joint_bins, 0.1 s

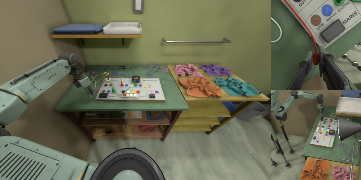R joints -74 108 89 95 -110 -86 -150, 718 205 72, 6 -6 -100, -77 -63 0, 13. Torso joints 559. Base. Camera 237 -15 514, 72 -13 -69, -18 -98 0

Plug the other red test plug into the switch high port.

127 124 117 126 117 125 144 25 129 128 128 128
